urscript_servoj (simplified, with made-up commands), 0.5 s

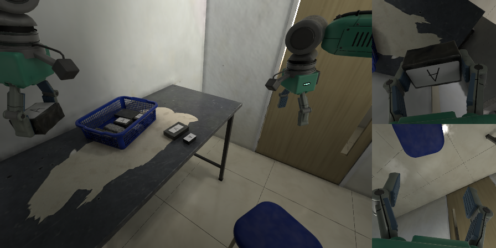R joints 128 53 58 96 -76 -94 134, 508 -428 246, -2 -17 -98, 99 -13 0, 92. L joints 157 10 30 100 -31 -70 118, 467 197 331, 4 17 -98, -98 18 0, 68. Torso joints 232. Base. Head -12 33. Camera 130 -22 506, 82 -17 -55, -21 -98 0
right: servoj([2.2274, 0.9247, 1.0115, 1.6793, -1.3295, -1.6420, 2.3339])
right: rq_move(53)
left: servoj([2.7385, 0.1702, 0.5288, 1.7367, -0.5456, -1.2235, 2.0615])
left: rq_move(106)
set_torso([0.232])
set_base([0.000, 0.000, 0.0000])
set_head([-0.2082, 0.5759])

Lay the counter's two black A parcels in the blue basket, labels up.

right: servoj([2.2260, 0.9208, 1.0111, 1.6763, -1.3290, -1.6432, 2.3341])
left: servoj([2.7375, 0.1720, 0.5280, 1.7362, -0.5462, -1.2224, 2.0601])
left: rq_move(128)
set_base([0.002, 0.004, -0.0529])
